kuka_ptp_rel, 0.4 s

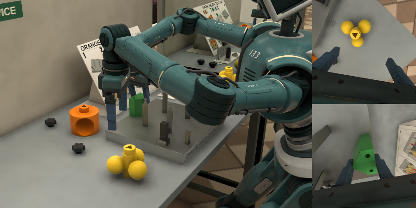R joints 104 12 -107 76 -75 95 -6, 491 -73 102, -10 -24 -97, 92 -39 1, 47. L joints 107 53 -89 91 -79 104 -141, 481 296 209, 0 0 -100, 0 100 0, 110. Torso joints 365. Base. Camera 248 1187 644, 13 -91 -40, -99 -15 1

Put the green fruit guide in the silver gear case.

R: PTP_REL {A1 -0.18, A2 -0.06, A3 -0.09, A4 -0.08, A5 -0.11, A6 -0.15, A7 -0.02}
R: GRIP(65.3)
L: PTP_REL {A1 -0.02, A2 -0.04, A3 -0.01, A4 -0.08, A5 -0.01, A6 0.00, A7 -0.05}
